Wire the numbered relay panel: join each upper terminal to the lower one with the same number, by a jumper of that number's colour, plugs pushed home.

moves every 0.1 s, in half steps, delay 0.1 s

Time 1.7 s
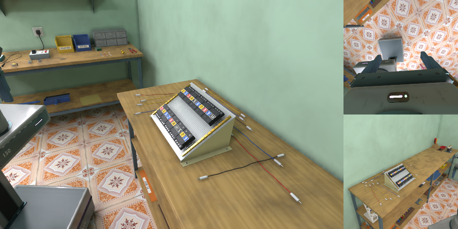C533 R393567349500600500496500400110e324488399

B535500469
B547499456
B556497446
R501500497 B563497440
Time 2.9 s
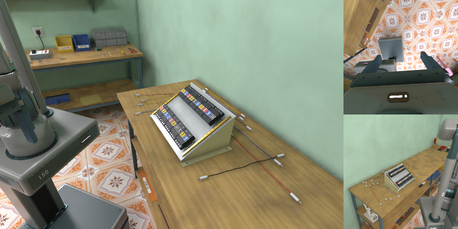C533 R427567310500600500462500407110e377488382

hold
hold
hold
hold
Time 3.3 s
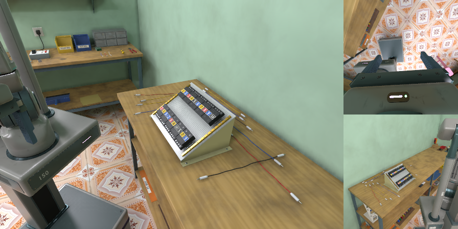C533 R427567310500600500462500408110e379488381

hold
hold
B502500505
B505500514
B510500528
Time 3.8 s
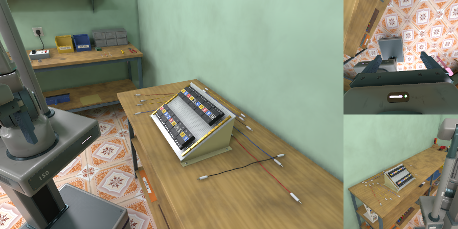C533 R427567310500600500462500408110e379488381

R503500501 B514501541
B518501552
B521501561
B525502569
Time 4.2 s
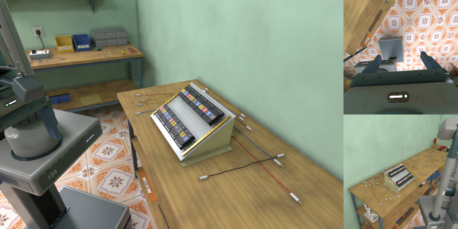C533 R439567315500600500471500404110e384488381

R503500501 B527502577
B529502583
R501500502 B530503585
B531503588
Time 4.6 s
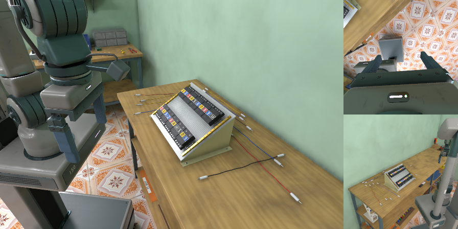C533 R463567329500600500491500400110e396488382

B531503587
B530503583
B528503580
B526503574
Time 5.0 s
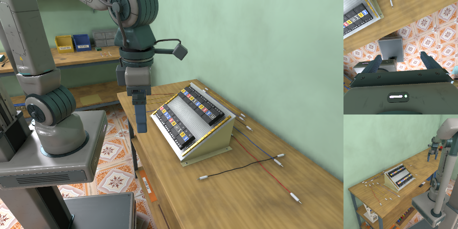C533 R487567351500600500515500401110e409488387

B524502565
B521502556
R499500498 B518501546
B514501537
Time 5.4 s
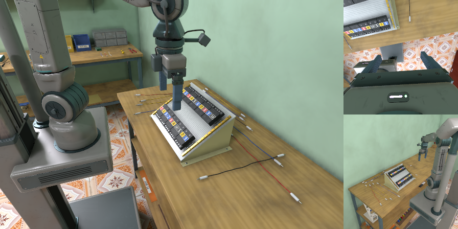C533 R502567373500600500534500406110e418488393

B509501525
B504501514
R498500496
hold
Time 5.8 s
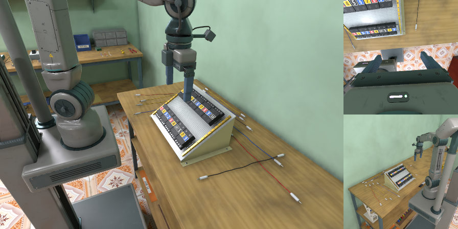C533 R506567383500600500541500409110e422488396

hold
hold
R510500506500502500500 B500500500
R524500517501504497460
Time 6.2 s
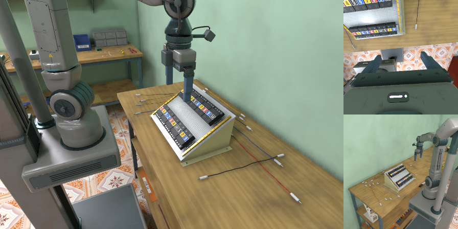C533 R506567382500600500541500409110e422488396

R550502533504510494460
R572504549503518489460
R590510557504524487460
R600518563504528482460
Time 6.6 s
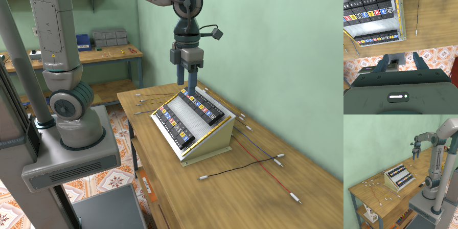C533 R515568388504600501534500406068e428488396

R602526563505532479485
R602534563504536478500
R600540559503538476500
R600544559501540475500
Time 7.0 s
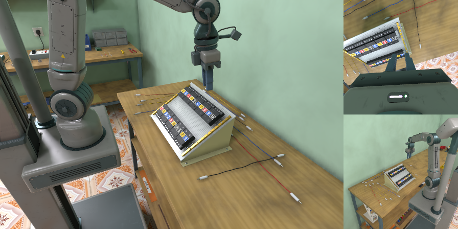C533 R535572401517599502513500401024e440490398

R598546555498542474500
R597548554497542472500
R596552552494542471500
R593552549493544472500
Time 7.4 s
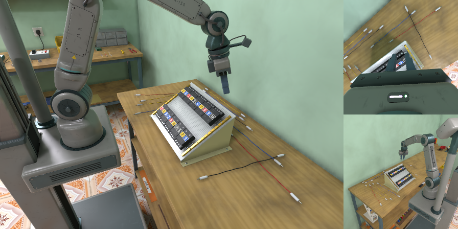C533 R554582412533594495485499401024e453495405

R590558548491544473500
R588562545491542473500
R582570541488540477500
R575576538486540478500
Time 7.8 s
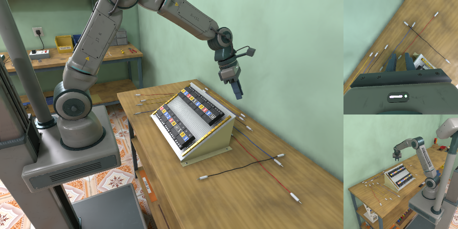C533 R572593422545587478457500410024e467505420

R569584534486538480500
R563590531486534482500
R555594524487530484500
R549596522488526486500
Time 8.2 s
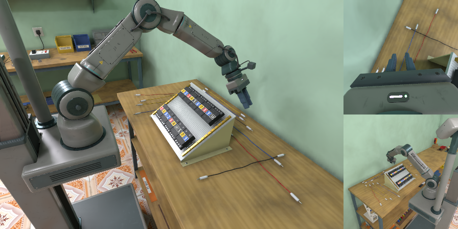C533 R586610430547578459435500424024e480525441

R540588520490520489500
R532576515492514493500
R521552510
R513532504499504498500
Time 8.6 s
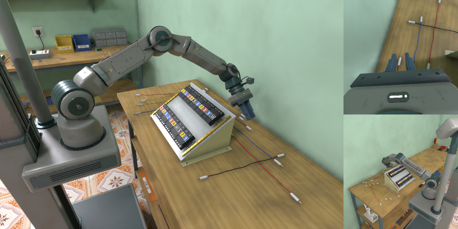C533 R595627434546571447424500435024e489548450

hold
R503504501500500500500
hold
hold
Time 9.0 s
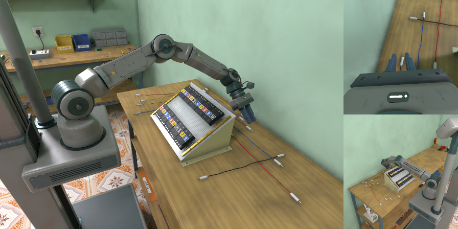C533 R596632435545571446423500436024e491554450

hold
R497518499
R496534502
R496544502
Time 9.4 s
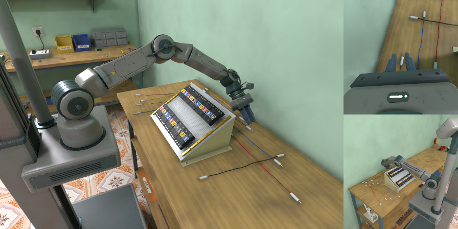C533 R596634435545571446423500436024e491554451

R501534502
R499524498
R499514498
hold
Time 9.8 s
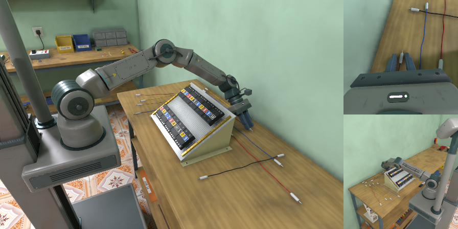C533 R596640435545571446423500436024e492559452

R500502500
R500502500500500500476
hold
hold
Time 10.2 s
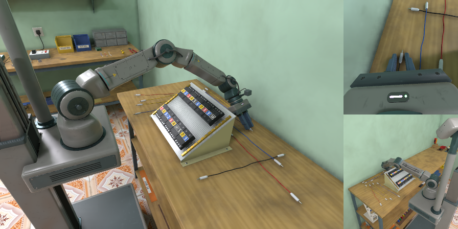C533 R596640435545570445423500436009e492559452

hold
hold
hold
R499490498501498502500
R499472498
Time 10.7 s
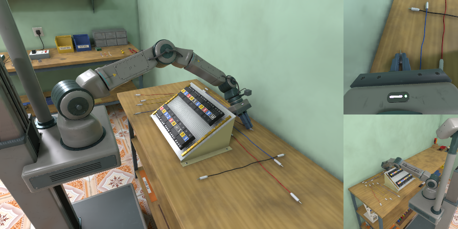C533 R596640435546570446423500436007e492559452

R501440488504494503500
R501418479507490505500
R501404459511484508500
R501402445513478512500
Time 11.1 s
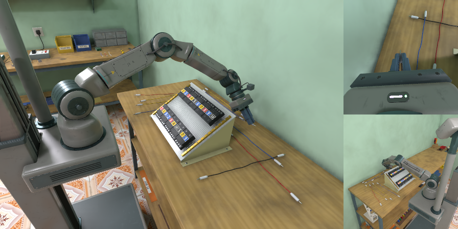C533 R596630433546573449426500433007e490550449

R502404434514474515500
R500406430515472517500
R499408428514470520500
R498408429514468520500
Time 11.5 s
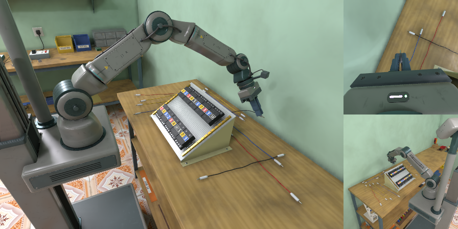C533 R596611421546581464438500421007e489529432

R498406429514466522500
R498408429513464525500
R494412427512464528500
R488416423512462528500
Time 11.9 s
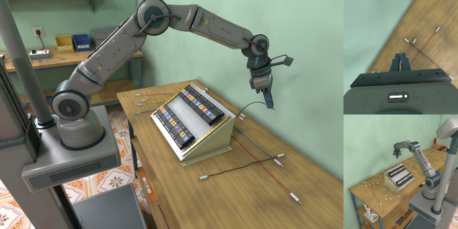C533 R596593407539590482458500409007e487519410

R476422418509462527500
R464430413507462528500
R452444410504462529500
R441456407504462529500
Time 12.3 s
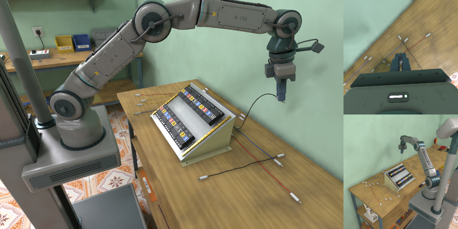C533 R592577391524597496483501402007e490521394

R429470406501464529500
R422478405498466528500
R416488406496466527500
R414496407496468527500
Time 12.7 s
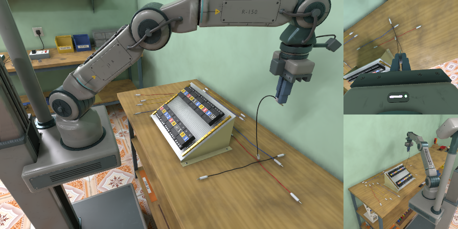C533 R579569372505600501508501400007e489522383

R411504406495470525500
R411504409496472522500
R410506411494474519500
R411508418493476517500e452466473
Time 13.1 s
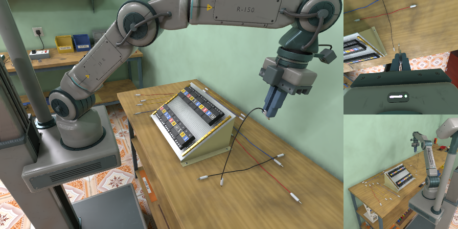C533 R562569353489599498529501404007e483517376

R412518442494482514500
R414530477497488511500
R424538528498494505500
R437540570
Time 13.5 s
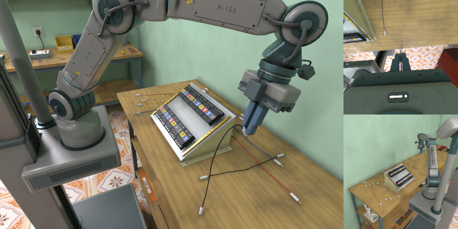C533 R544573340480598492541501409007e472509373

R445536598
R446530606500500500500
R446526606
R446528606
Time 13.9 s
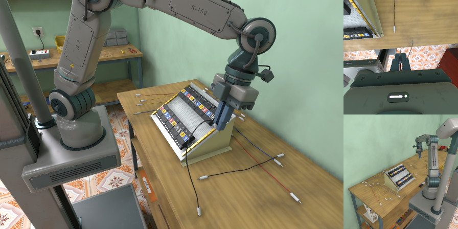C533 R532580357479597491542501409007e461500381

R445536602
R442544597
R442550593
R444552594
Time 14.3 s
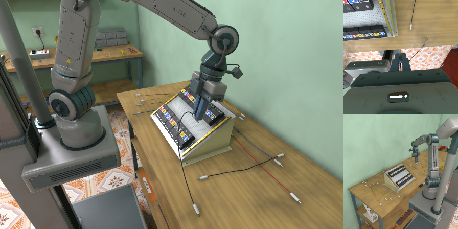C533 R520588377479597491542501409007e452494389

R449552598
R454552600
R463554600
R475556591
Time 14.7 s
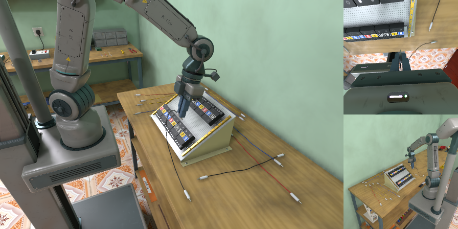C533 R509598397479597491542501409007e448493394

R495560574
R511560553
R517548529
R514530513
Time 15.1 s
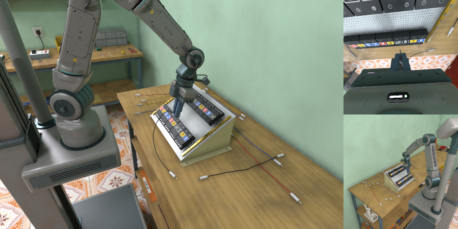C533 R507610412479597491542501409007e455495398

R506514504
hold
hold
hold
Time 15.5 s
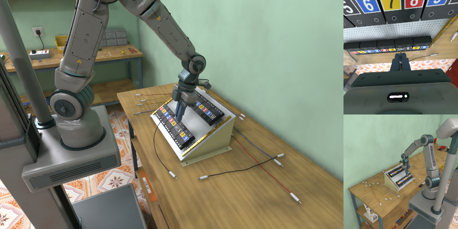C533 R508614414479597492542501409007e459497399

R502506504499500498500e506502495
R505512506497500499500
R505512504
R505508504
R504506503
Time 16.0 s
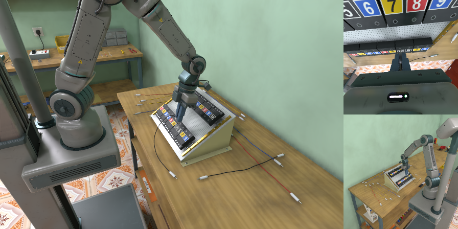C533 R509616415479597491542500409007e461498398

R508510503
R511516503
R512520505
R514520506
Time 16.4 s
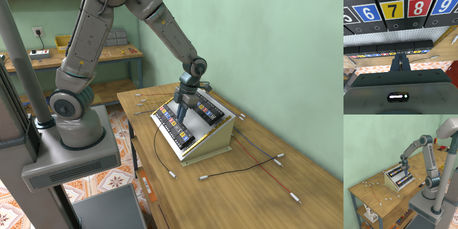C533 R510618415479597490542500409007e463499398

R514522506
R513520504
hold
hold
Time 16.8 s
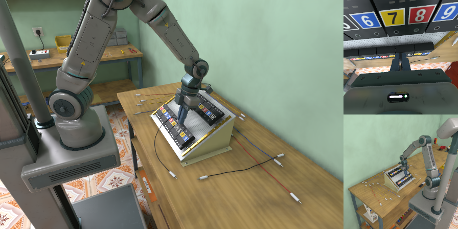C533 R511619416478597490542500409007e466501399

R505506502
R500498500
R499496498
hold
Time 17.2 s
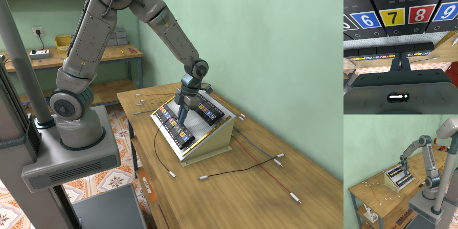C533 R511619416478597490542500409007e465500399

R500496500
hold
hold
R500496500500500500510
hold
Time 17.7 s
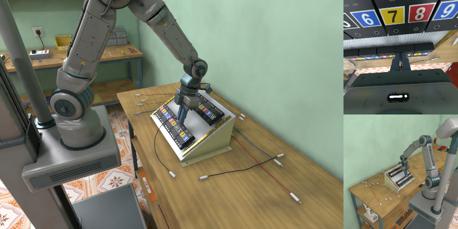C533 R511619416479597491542500409008e464500399

hold
hold
R502494499
R503482501
R509458504
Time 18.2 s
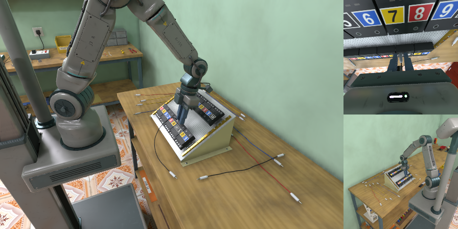C533 R511618415479597491542500409017e464500399

R514430506
R514416497501508497513
R511422477503520492500
R501454454504540487500
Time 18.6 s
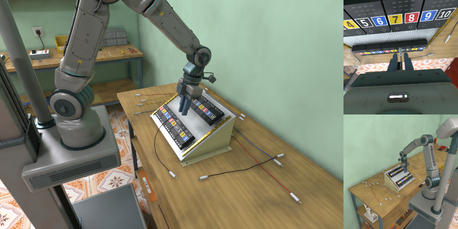C533 R513606416480598491541500409026e458497398

R494494436504558482500
R488526428502568479500
R486538429501572475500
R486538433498574474500
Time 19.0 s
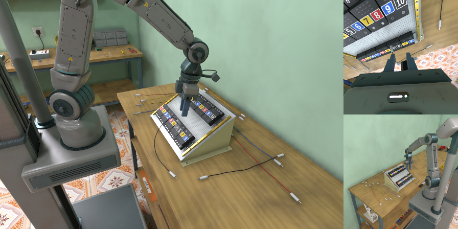C533 R513603405490599499506500400030e448493396

R488536437494576474500
R488534437490574476500
R487534435486574478500
R486536433486574480500
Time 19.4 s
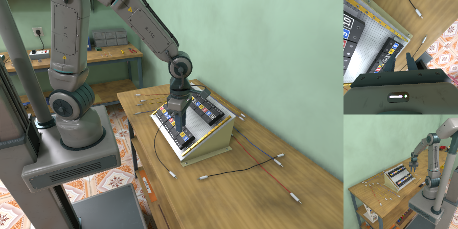C533 R511610391507600496456500410030e442491395

R485538431482574482500
R483542428480574483500
R480548425478574487500
R481554431479566490500
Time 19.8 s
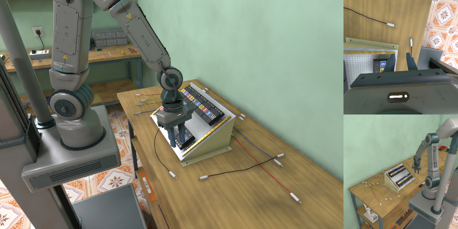C533 R507618378514597479417500444030e445492397

R484560443483554493500
R489554461487536496500
R493540481493518499500
R497522495e526514507
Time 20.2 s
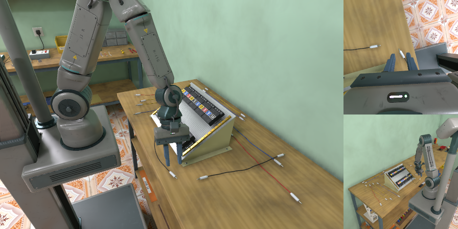C533 R504629366508593464402500478030e460498404

R499510498
hold
hold
hold
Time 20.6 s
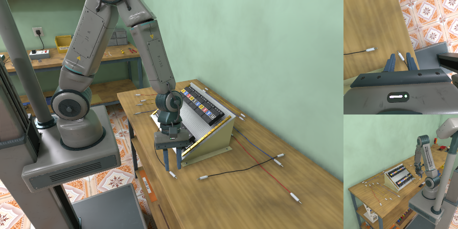C533 R504632365507593463402500481030e463500405

R499518503502502499500
R497536504503504501500
R499542503
R500534500
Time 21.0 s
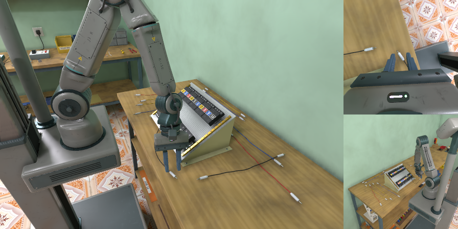C533 R504636366507593464402500482030e467502406

R500524500
R501514502
R500506500
hold
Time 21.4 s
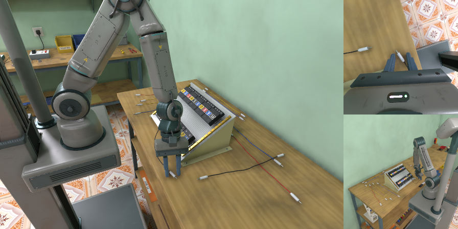C533 R504641366506593464402499482030e472506409

hold
R500502500500500500470
hold
hold
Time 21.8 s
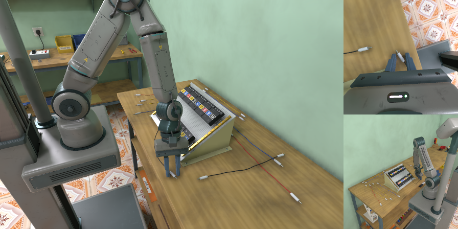C533 R504641366506593464402500482010e472506409

hold
hold
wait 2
R500490500
R501474502503496501500
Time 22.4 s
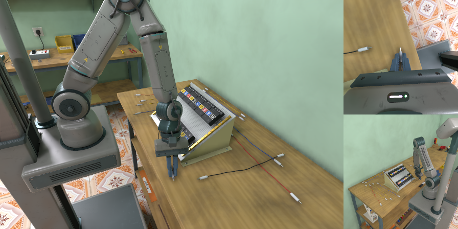C533 R504641366506593464402500483007e472506409

R505446506510484502500
R507424510515470503500
R512416514522460507500
R515422521525454510500
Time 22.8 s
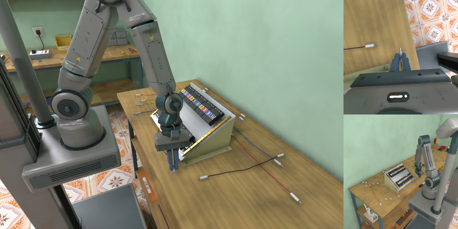C533 R505632367508595470404500472007e461498399

R520428526527448513500
R520428530528444515500
R518430531528440519500
R518432531525438523500
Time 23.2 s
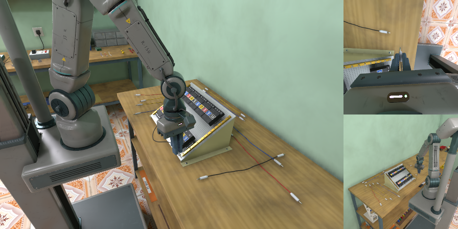C533 R508616372507599489419500442007e446492388

R519438533522438525500
R520442535520440526500
R521446536517440529500
R524450537514440531500
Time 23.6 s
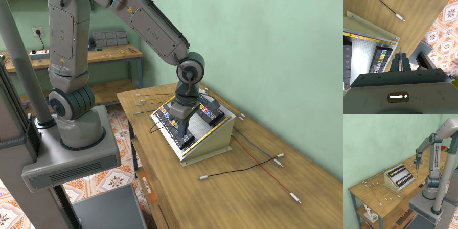C533 R512603378492600505450500413007e446493386

R526456543509440531500
R529460548507440532500
R533468551503440532500e578538494
R537476555499440534500
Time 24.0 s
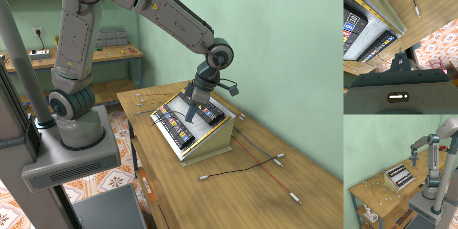C533 R517594387468595504490501401008e457497384

R545492558496442531500
R555512559493444530500
R554534549494456523500
R550550535494472514500
